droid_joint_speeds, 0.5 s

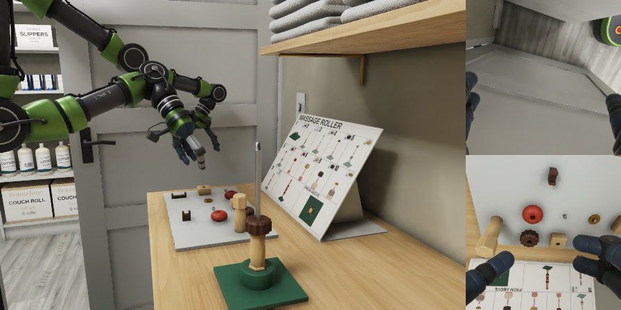R joints -14 -14 123 -42 -96 -80, 442 -214 170, 36 4 -93, -4 100 2, 55, tips 0 -37 134, 12 36 135, -12 36 135. L joints 2 48 28 -1 -115 -2, 637 241 108, 0 0 -100, -100 0 0, 126, tips 0 75 145, 12 -74 147, -12 -74 147. Torso joints 816. Base. Camera 141 -995 378, 45 87 -22, 89 -46 -1

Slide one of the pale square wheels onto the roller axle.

[-0.62, 0.50, -0.71, -0.06, -0.36, 0.82, 0.57, 0.000, 0.000, 0.000, 0.000, 0.000, 0.000, 0.000, 0.000, 0.000, 0.00, -0.01, 0.02, 0.00, -0.01, 0.00, 0.00, 0.000, 0.000, 0.000, 0.000, 0.000, 0.000, 0.000, 0.000, 0.000, 0.000, 0.000, 0.000, 0.000]
